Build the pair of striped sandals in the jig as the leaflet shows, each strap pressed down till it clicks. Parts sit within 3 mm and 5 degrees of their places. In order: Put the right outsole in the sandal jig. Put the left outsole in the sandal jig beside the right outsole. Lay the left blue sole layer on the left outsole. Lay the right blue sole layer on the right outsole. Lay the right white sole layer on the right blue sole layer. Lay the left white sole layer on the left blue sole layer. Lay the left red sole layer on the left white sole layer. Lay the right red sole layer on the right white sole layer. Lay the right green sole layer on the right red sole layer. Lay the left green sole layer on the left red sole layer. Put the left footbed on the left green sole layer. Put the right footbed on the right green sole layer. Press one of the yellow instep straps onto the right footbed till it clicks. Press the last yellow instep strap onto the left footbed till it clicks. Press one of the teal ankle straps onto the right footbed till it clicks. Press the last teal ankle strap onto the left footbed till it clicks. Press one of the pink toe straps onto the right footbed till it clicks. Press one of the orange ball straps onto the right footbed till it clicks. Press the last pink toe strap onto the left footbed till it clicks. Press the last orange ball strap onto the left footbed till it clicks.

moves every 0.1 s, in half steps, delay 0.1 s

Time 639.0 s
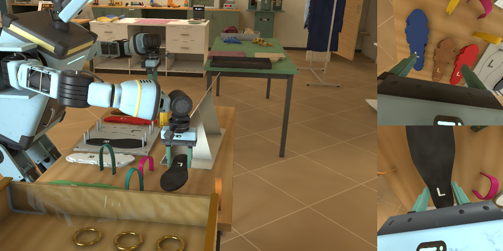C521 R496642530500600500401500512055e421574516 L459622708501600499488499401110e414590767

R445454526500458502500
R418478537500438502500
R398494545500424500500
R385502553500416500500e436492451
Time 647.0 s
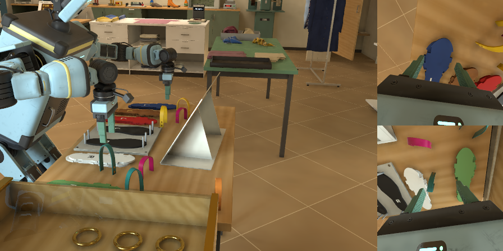C521 R438622537501600500488501401076e376569490 L477643730499600500496500400076e410593768

hold
B496500500
B484500500
B468500500
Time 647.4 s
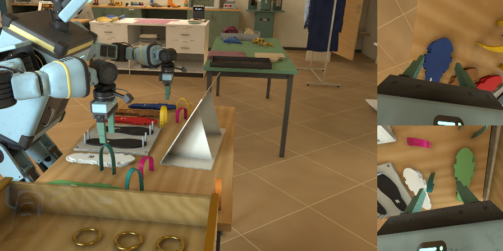C521 R437622537500600500487500401076e376569490 L476644730499600500496500400076e410593768

B455499500
B450499500
B454500500
B466500500
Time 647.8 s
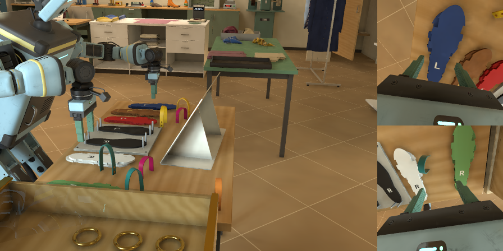C521 R417622539501600500487500401076e358569491 L456643732500600500496500400076e392593770

B482500500
hold
hold
hold
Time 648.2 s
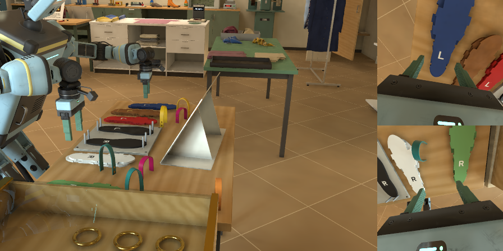C521 R410622540501600500487500401076e348569493 L449643733500600500496500400076e382593771

hold
hold
hold
hold
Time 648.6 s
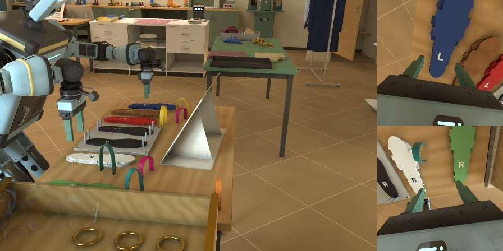C521 R411622540501600500487500401076e349569493 L450643733500600500496500400076e383593771

L500506498
L498512496500502498500
L497528494
L500542498
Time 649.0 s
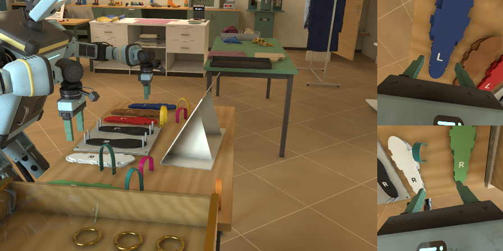C521 R411622540501600500487500401076e349569493 L450645732500600500495500400076e383594771

L500550500
L500548500
L500534500
L500518500
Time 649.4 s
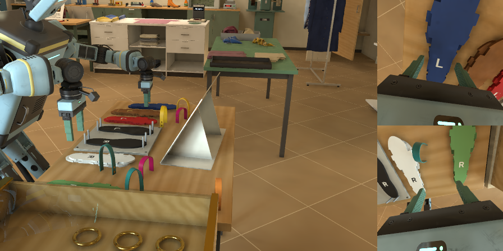C521 R411622540501600500487500401076e349569493 L450656732500600500495500400076e382597771

L500506500
hold
L500500500
L500500500500500500469
hold
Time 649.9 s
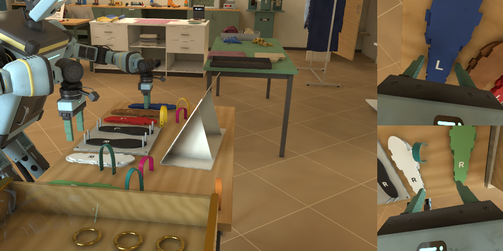C521 R411622540501600500487500401076e349569493 L450657732500600500495500400076e382598770

hold
hold
hold
hold
L500490498
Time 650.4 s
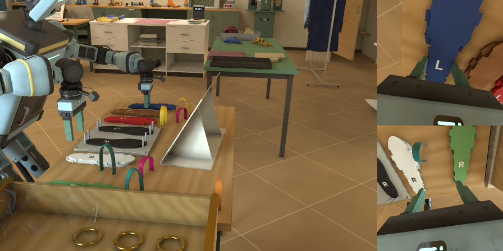C521 R411622540501600500487500401076e349569493 L450657732500600500495500400058e382598770

L495474494
L478448480
L456430463500502500500
L425438438
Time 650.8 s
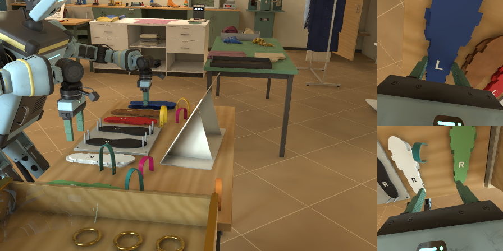C521 R411622540501600500487500401076e349569493 L448651730500600500495500400058e382596771

L400462414498502502500
L393484401498504502500
L396496395
L416500390498502502500e543540467
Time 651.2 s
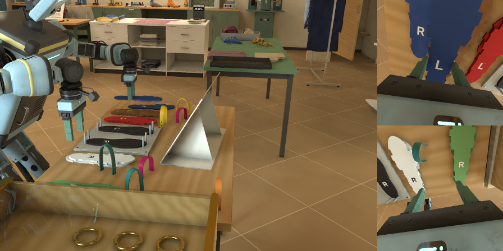C521 R411622540501600500487500401076e349569493 L428641713501600500493500400058e379593773

L438502390498502502500e564554445
L459500386e585550426
L475500382498504502500e599522415
L497500382e604494406
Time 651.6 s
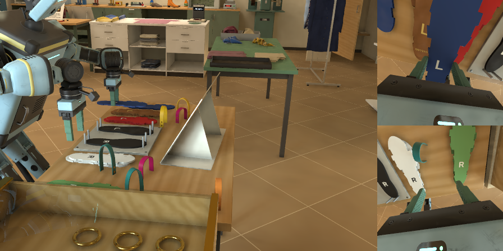C521 R411622540501600500487500401076e349569493 L413641689501600500492500400058e392603762

L519500381500502500500e599484397
L539498379500504500500e591476390
L551498380e574478387
L553498392498502500500
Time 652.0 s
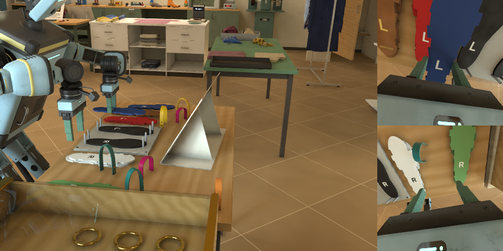C521 R411622540501600500487500401076e349569493 L417641664500600501489501401058e414600739

L546500408
L530502440498502498500
L515502472
L507504491
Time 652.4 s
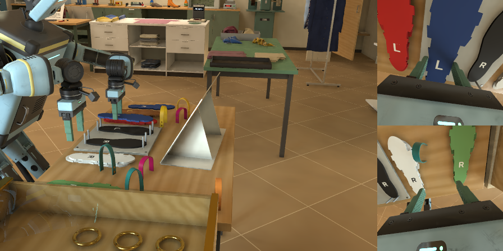C521 R411622540501600500487500401076e349569493 L426641644500600501488501401058e423599720

L504506498
hold
L500502500
hold
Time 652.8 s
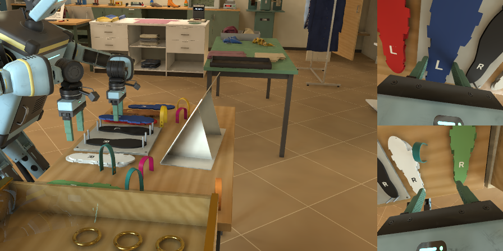C521 R411622540501600500487500401076e349569493 L427642643500600500487500401058e423600719

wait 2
L500500502
L498502502
L498506502
L498512504
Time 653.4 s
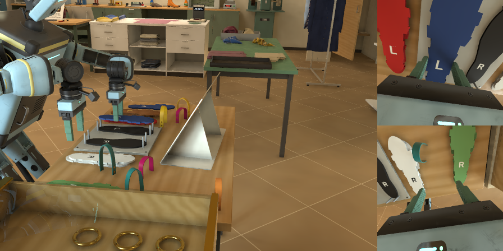C521 R411622540501600500487500401076e349569493 L427643643500600500487500401058e423600719

L500522502
L500532500
L500536500
L500536500
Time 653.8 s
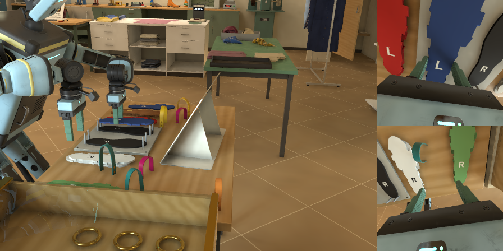C521 R411622540501600500487500401076e349569493 L427647643500600500487500401058e422602720

L498534500
L500528500
L500530502502498500500
L500530502
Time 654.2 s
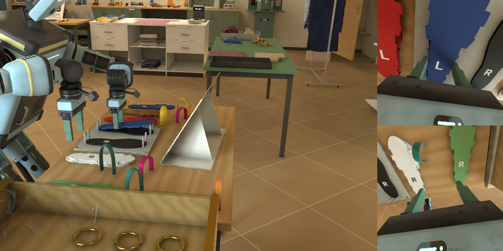C521 R410622540501600500487500401076e349569493 L427651643500600500486500401058e421604720

hold
hold
hold
L500524502
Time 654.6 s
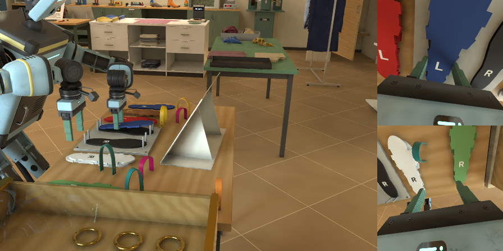C521 R410622540501600500487500401076e349569493 L427652643500600500487500401058e421605720

L498522502
hold
L496522502
hold
L494522503
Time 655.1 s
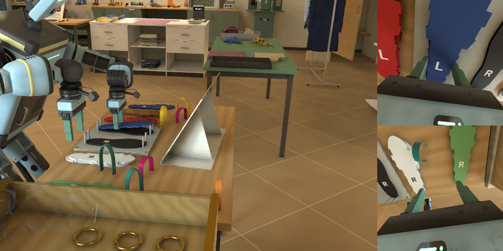C521 R410622540501600500487500401076e349569493 L426652643501600500487500401058e421605720

hold
hold
hold
hold
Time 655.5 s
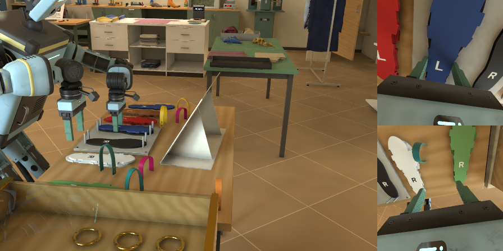C521 R411622540501600500487500401076e349569493 L426655643501600501487501401058e420606720

hold
L500502500
L500504500
L500508500
L500500500
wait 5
L500500500500500500518
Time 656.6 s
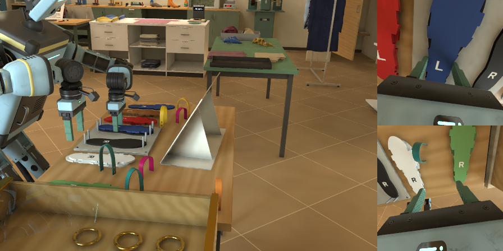C521 R411622540501600500487500401076e349569493 L426655643501600501487501401058e420606720

hold
hold
hold
L502498502
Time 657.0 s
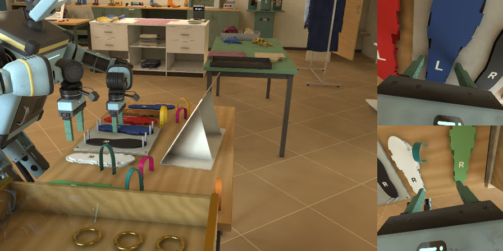C521 R411622540501600500487500401076e349569493 L426655643500600501487501401076e420606720

L502488502
L501476508
L505456530500498500500
L512446557
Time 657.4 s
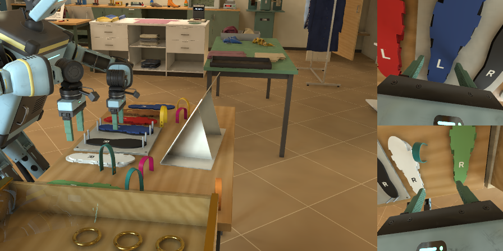C521 R411622540501600500487500401076e349569493 L426651645501600501487501401076e420605721

L520460588500498500500
L524482612500498500500
L526494626500496500500e446474613
L526500630e437470607
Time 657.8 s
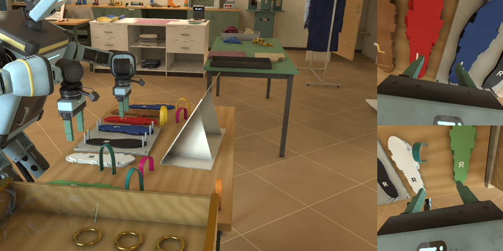C521 R411622540501600500487500401076e349569493 L431643666501600500489500401076e416599737

L526502630500498500500e430470598
L528500630500496500500e425470587
L528500632e426468574
L526500632500496500500
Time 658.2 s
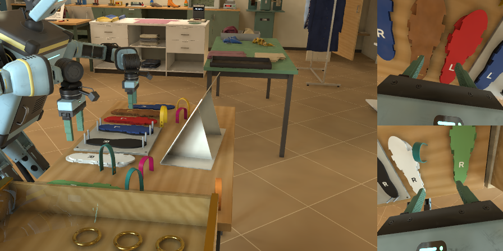C521 R411622540501600500487500401076e349569493 L437643694501600500492500400076e400593759

L526500628
L526498624502496500500
L524500614
L520500590
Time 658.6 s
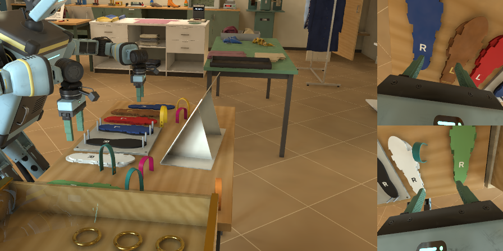C521 R411622540501600500487500401076e349569493 L443643722500600500495500400076e385586772

L512500555500498500500
L505502526
L501502508
L500500504
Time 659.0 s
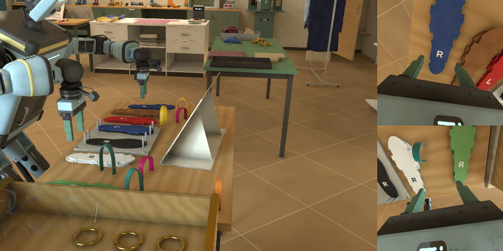C521 R411622540501600500487500401076e349569493 L445644732500600499495499400076e380584774

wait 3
L500500500
hold
hold
L508506499
L514514496
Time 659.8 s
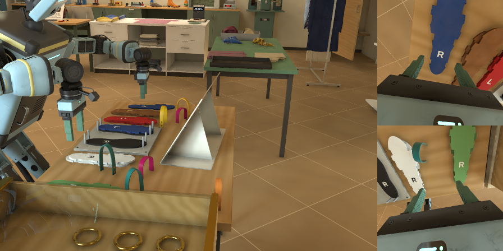C521 R411622540501600500487500401076e349569493 L445644733500600500495500400076e380584775

L512532497
L508548499
L502556502
L500552500
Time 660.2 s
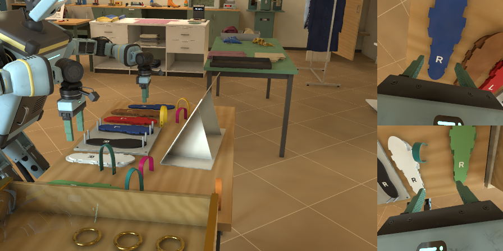C521 R411622540501600500487500401076e349569493 L447650732500600500495500400076e382587773

L500536500
L500520500e504500498
L500508500
hold
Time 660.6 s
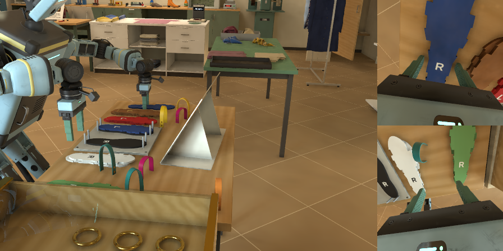C521 R411622540501600500487500401076e349569493 L447659732500600500495500400076e383589772

R500500500
L500498500502500500469
hold
hold
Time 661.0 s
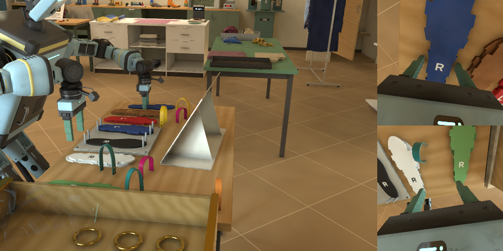C521 R411622540501600500487500401076e349569493 L447659732500600500495500400069e383589772

hold
hold
hold
L500490500
L497476494
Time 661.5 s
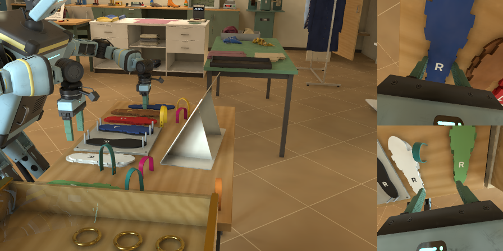C521 R411622540501600500487500401076e349569493 L447659732500600500495500400058e383589772

L492448479
L481424458498502500500
L466424425
L453444399500502502500
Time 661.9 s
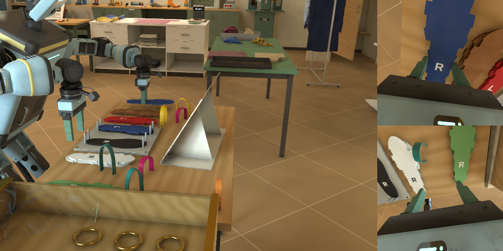C521 R411622540501600500487500401076e349569493 L445648728500600500495500400058e383586773

L445470385500504502500e540506478
L443490381
L444498377
L446500375498502502500
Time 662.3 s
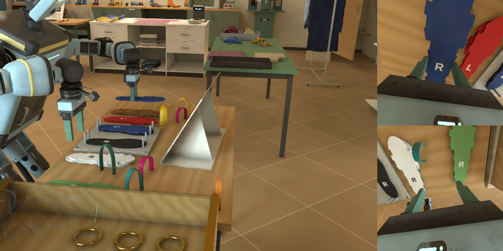C521 R411622540501600500487500401076e349569493 L434640704500600500493500400058e390588768

L455500378498504500500
L463500377498504500500e577528413
L470500374e579524397
L476500376500502500500e572524388
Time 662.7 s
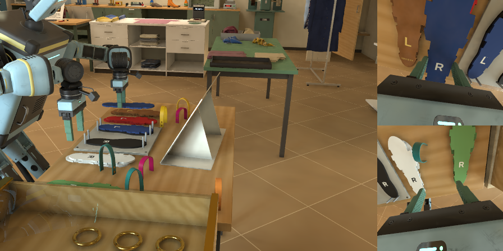C521 R411622540501600500487500401076e349569493 L423640677500600500491500400058e407595752

L484500375498504500500e561520381
L492498372e557492379
L498498371498502500500e549482376
L504498373500502500500e535490376
